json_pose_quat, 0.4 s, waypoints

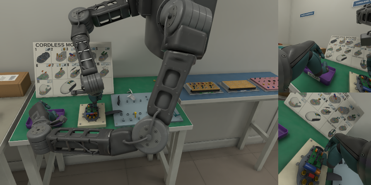R 312 -56 35, -7 -11 -99, 0 -99 11, 2, tips 17 35 107, 18 59 108, 7 43 74, -10 40 66. L 489 42 87, -25 -81 -53, -67 54 -51, 5, tips 17 -33 106, 18 -61 108, 7 -43 74, -10 -40 66. Base. Camera 290 783 587, -20 -84 -50, -98 20 5
{"right": {"position": [0.312, -0.056, 0.035], "rotation": [0.055, 0.998, -0.002, -0.037], "gripper": 0.002, "thumb": [0.017, 0.035, 0.107], "index": [0.018, 0.059, 0.108], "middle": [0.007, 0.043, 0.074], "ring": [-0.010, 0.040, 0.066]}, "left": {"position": [0.489, 0.042, 0.087], "rotation": [0.279, 0.267, -0.832, 0.399], "gripper": 0.005, "thumb": [0.017, -0.033, 0.106], "index": [0.018, -0.061, 0.108], "middle": [0.007, -0.043, 0.074], "ring": [-0.010, -0.040, 0.066]}, "base": [0.000, 0.000, 0.000]}

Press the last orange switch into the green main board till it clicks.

{"right": {"position": [0.315, -0.055, 0.028], "rotation": [-0.002, 1.000, -0.006, -0.003], "gripper": 0.000, "thumb": [0.018, 0.037, 0.107], "index": [0.019, 0.052, 0.108]}, "left": {"thumb": [0.017, -0.033, 0.107]}}
